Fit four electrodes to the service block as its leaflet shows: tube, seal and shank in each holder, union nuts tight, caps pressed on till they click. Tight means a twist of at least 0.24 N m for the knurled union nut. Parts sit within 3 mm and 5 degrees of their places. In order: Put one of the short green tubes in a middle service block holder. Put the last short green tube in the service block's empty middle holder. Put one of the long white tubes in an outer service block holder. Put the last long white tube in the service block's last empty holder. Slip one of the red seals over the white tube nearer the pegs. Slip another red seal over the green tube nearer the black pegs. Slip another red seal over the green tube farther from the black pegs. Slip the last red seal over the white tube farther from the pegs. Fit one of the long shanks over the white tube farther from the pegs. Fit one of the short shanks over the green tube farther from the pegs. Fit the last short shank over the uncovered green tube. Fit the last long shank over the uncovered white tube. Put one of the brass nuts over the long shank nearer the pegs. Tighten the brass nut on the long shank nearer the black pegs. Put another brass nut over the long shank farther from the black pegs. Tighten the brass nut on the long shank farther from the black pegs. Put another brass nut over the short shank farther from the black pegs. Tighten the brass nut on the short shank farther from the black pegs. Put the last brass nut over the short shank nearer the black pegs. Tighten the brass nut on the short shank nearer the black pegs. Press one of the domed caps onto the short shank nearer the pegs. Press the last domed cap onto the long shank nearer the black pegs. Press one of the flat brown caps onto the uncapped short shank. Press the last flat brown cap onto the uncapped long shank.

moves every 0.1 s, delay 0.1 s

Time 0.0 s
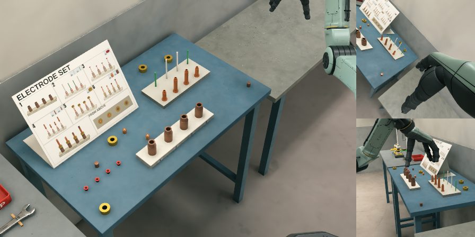C547 R609770639500600500409500541115t519487648i527625649m505626650r484626645e641770568

hold
Rm500498500
Ri497500500m500477498r500488501
Ri495500500m501448482r500451492
Ri494500499m502437455r502431465
Ri495500499m502457451r503444438
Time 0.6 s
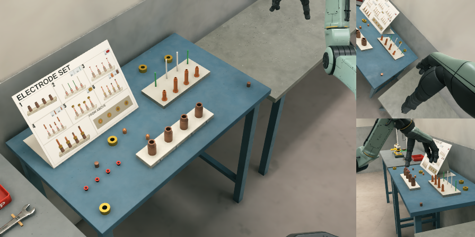C547 R609770639500600500409500541104t519487648i524625649m505596645r484604646e641770568

Rm502483467r504476447
hold
Rm500499492
Ri500501500
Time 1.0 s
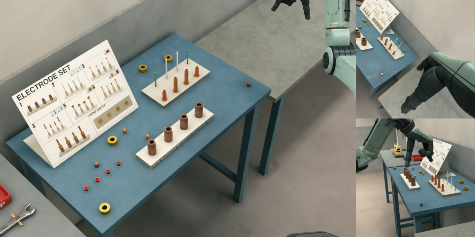C547 R609770639500600500409500541080t520487647i520620650m508553595r487549582e641770568

R496504500t500503501i500498500
R490509500500501500500t500507501i500494500
R480518499t500510501i500492500
R470527499501502501500t500510500i500491500
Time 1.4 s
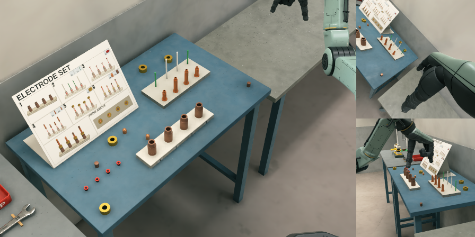C547 R607772639500600500409500541075t520491648i520616650m508553590r487549580e640771567

R464533499501504501500t500510500i500491500
R461535499501505501500t500510500i500490498
R461536499501505501500t500510500i500490492
R462536499502506502500t500510495i501490486
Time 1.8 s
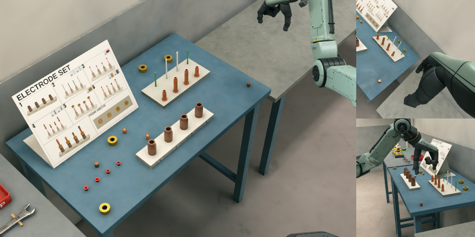C547 R592785639499600500411499546055t520504649i520603650m508553590r487549580e632780561

R461536499502506502500t500510488i502491484
R461536499502506502500t501509484i502492489
R461536499502506502500t502507486i502491495
R461536499502506502500t501507492i501491499
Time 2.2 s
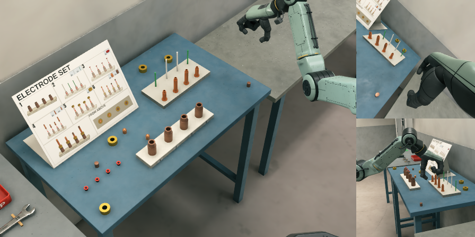C547 R574802639497600502416496554033t521518637i522589632m508553590r487549580e624788553

R462536499502506501500t501509496i501495500
R462537499502506502500t500510499i500495500
R461537500502506502500i500496500
R462537499502506502500t500502500
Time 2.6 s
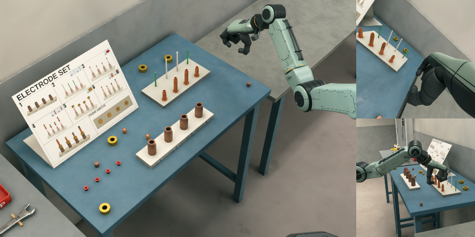C547 R557818638495600504421494561018t522529629i523581631m508552590r487549580e617793547

R466535499502505502500t500501500
R472531499502504501500t500502500i500499500
R480524500501503501500t500504500
R489517500501502501500t501501499i501497499m500500499r500500499
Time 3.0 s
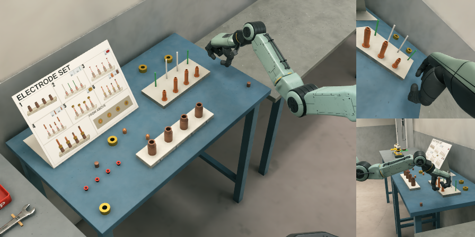C547 R542833638494600506426492567013t522533629i523578631m508552590r487549580e610794543

R495510500t500501500i500499500m501500500
Rt500500499i500499499
Rt500501500i500501500m500500501
hold
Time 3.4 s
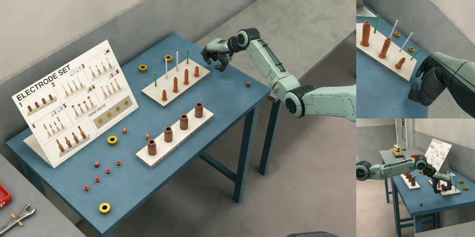C547 R539839638493600506427491568010t522535629i523576630m508552589r487549579e609794542

hold
R500497500
R500491500e500491500
R500484500e500482500
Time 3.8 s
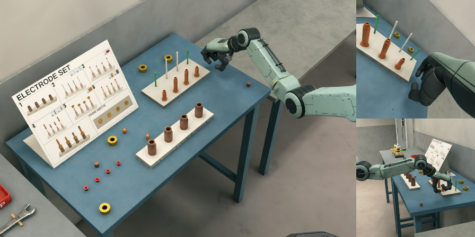C547 R539838638493600507427491568010t522536629i524577630m508552590r487549579e609794542

R500477500e500478500
R500473500e500478501
R500475500e500479501
R500480500e500480500
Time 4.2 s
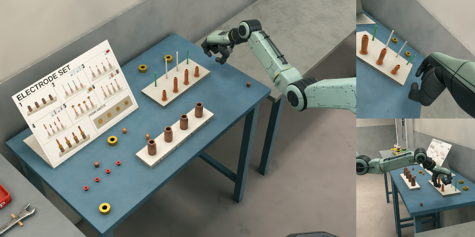C547 R539827638493600507427490568010t522536629i524577630m508552590r487549579e609785542

R500482500e500480500
R500480500e500480500
R500480500e500480500
R500483500e500480500
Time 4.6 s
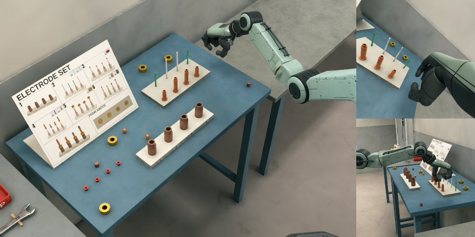C547 R539818638493600507427490568010t522536629i524577630m508552590r487549579e609776542

R500490500e500485499
hold
hold
hold
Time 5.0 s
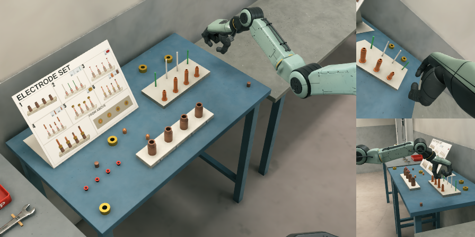C547 R539815638493600507427491568010t522536629i524577630m508552590r487549579e609770542

hold
hold
B504500500
B514500500
B527500500
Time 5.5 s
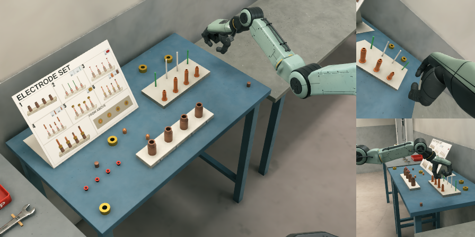C547 R539814638493600507427490568010t522536629i524577630m508552590r487549579e608770542

R496503501 B539500500
B546500500
B546500500
B540500500
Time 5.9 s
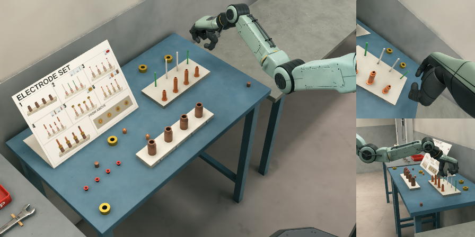C547 R524815645493600507427490568010t522536629i524577630m508552590r487549579e594770549

B531500499
B518500499
hold
hold
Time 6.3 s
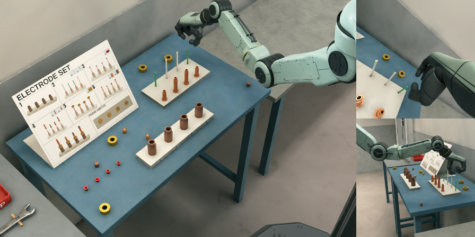C547 R511815651494600506427491568010t522536629i524577630m508552590r487549579e581770554

hold
hold
hold
R498509500
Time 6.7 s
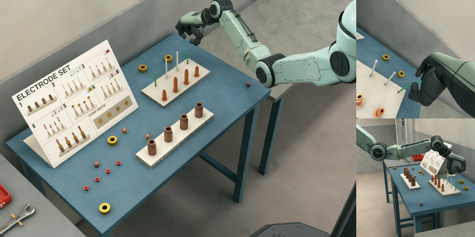C547 R512814650493600507427490568010t522536629i524577630m508552590r487549579e581770554

R499516500
R500524499
R499530499t500501500i500499500
R499531499t500505500i500495500
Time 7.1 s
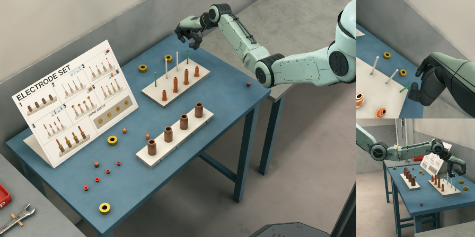C547 R511821650493600506427491568010t522536629i524577630m508552590r487549579e581770554

R499525500
R500518500i500495500
R501511500i501495500
Ri501495500
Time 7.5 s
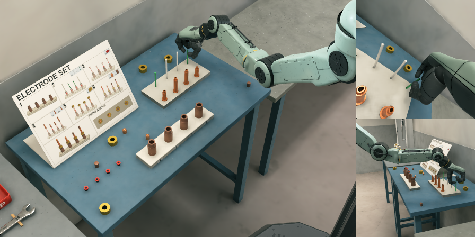C547 R511833650493600506427491568003t522540629i524572631m508552590r487549579e581770554

R500501500t500502500i501495500
Rt500504500i500495500
Rt500504500i500495500
Rt500504500
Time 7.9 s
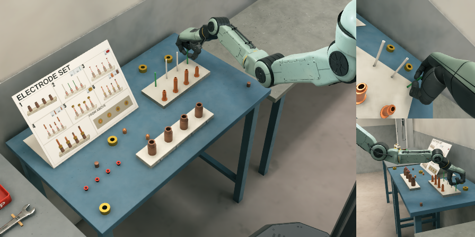C547 R511834650493600507427491568000t522542629i525566631m508552590r487549579e581770554

Rt500501499i500499499m500500499
R500498500t501503497i501497497m500500497r500500497
R500492500i501496497m500499496r500500496
R500485499t501505498i501495498m500500496
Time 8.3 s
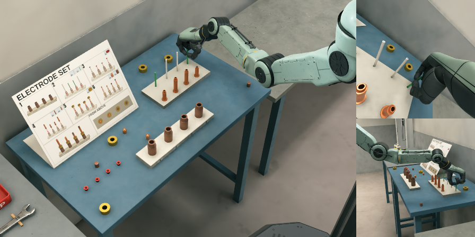C547 R511834650493600507427491568000t522544629i525564630m508552589r487549578e581770554

R501480497m500500496r500500497
R501477493m500500496r500500497
R502479484t500504498i500497498m500500496r500500497
R503483473t500505498i500496498m500500496r500501497
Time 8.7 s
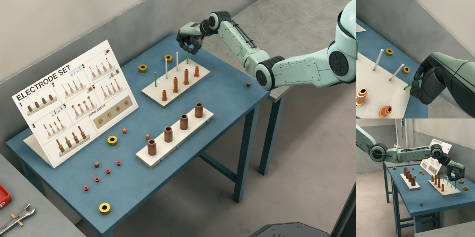C547 R511826649493600507427490568000t522544629i525564631m508552583r487549574e582772552

R505486464i501496498m500500496r500501497
R506489458t501505498m500500496r500501497
R506491454m500501497r499501497
R507493452
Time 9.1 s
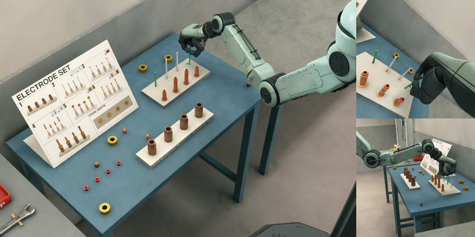C547 R514819634493599507427490568000t522544629i525564631m508552578r487550570e586783540

R506494450
R505495450m500501499r500501499
R503495450
R501495450
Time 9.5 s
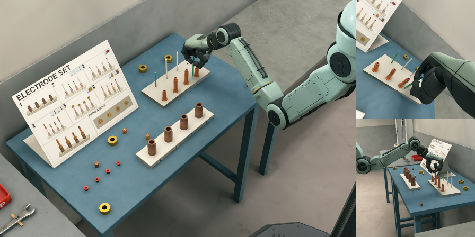C547 R517816612493599508427489568000t522544629i525564631m508553576r486551568e592792525

R498494450
R495494450
R492493451
R489493452
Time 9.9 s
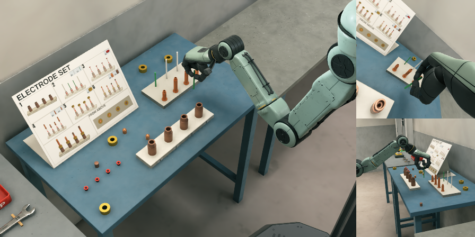C547 R517813590493599508428489568000t522544629i525564631m508554575r486551567e597797511

R486493453
R483494454
R484496459
R487500466
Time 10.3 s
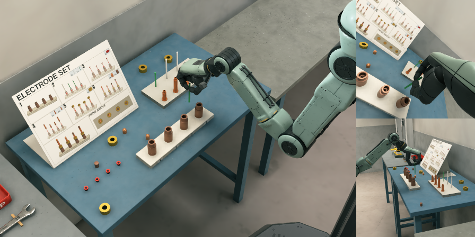C547 R511809569493599507428490568000t522544629i525564631m508554575r486551567e599799503

R491503476
R494506486
R497505494t501504498
Rt501502499i500498499m500500501r500500501
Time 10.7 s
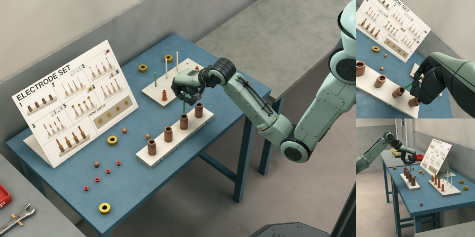C547 R507810558493600507427490568000t522544629i525564631m508554575r486551567e600800499

Rm500499503r500499502
Rm500499504r500499503
Rm500499504r500499503
R500504499501500500500
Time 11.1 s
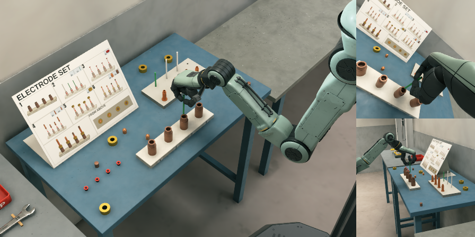C547 R507811558493600507427491568000t523544629i525564631m508553578r486551569e600800499

R501508498502500500500
R501509498502500500500r500500501
R500509499502500500500
R500514499
